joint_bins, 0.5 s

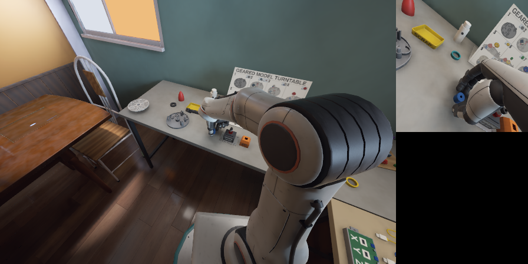R joints -20 9 119 -58 38 69, 609 119 24, 0 -1 -100, 93 -37 0, 36, tips 21 38 176, 34 95 178, 9 95 177, -14 57 94, -30 56 84. Torso joints 369. Camera 21 163 635, 68 5 -73, 8 -100 0

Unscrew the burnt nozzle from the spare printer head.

131 107 119 147 156 89 59 128 131 128 128 124 127 128 126 128 128 128 128 128 127 128 128
